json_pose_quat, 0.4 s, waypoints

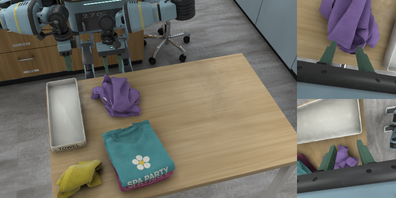R 439 -188 928, 17 0 -99, -99 0 -17, 48. L 461 -10 881, 36 0 -93, 0 -100 0, 46. Base. Camera 1471 -112 1828, -64 16 -75, 24 97 1
{"right": {"position": [0.439, -0.188, 0.928], "rotation": [0.061, -0.706, 0.703, -0.060], "gripper": 0.048}, "left": {"position": [0.461, -0.010, 0.881], "rotation": [0.002, 0.983, -0.001, 0.184], "gripper": 0.046}, "base": [0.000, 0.000, 0.000]}

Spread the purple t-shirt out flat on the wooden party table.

{"left": {"position": [0.473, -0.011, 0.877], "rotation": [0.002, 0.995, -0.001, 0.102], "gripper": 0.042}}
